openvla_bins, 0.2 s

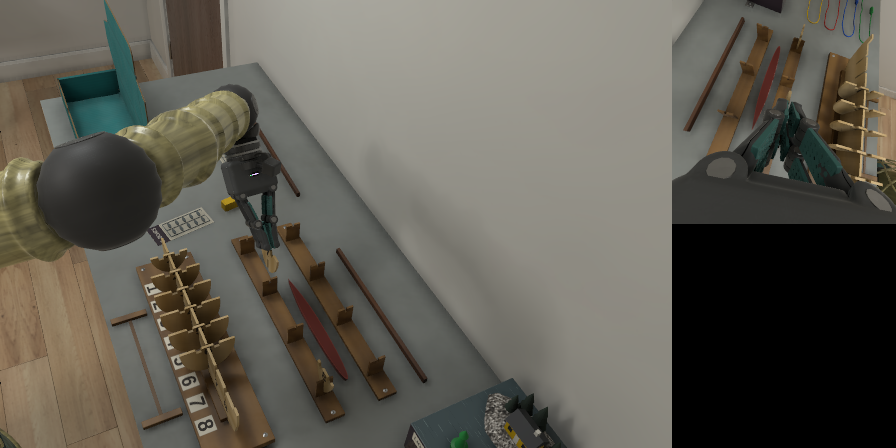R -124 26 1110, 23 96 18, -88 28 -38, 3. Camera 948, 8 -72 -69

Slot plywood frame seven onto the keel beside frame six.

126 124 107 130 112 113 0
